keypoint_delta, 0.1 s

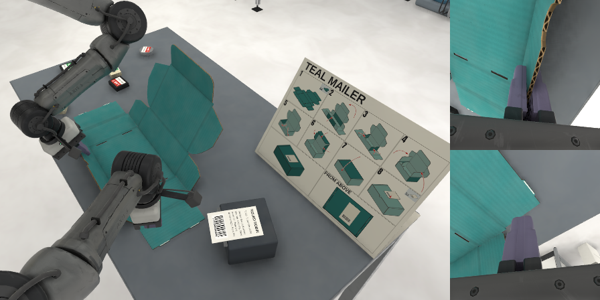R -162 662 401, 0 100 0, 13 0 -99, 0. L -399 699 649, 35 91 24, -74 42 -52, 3. Base. Camera 751, 0 73 68, 100 0 0

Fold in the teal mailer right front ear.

R500500500499500504500500495 L494500501504500493500504485 B500500500
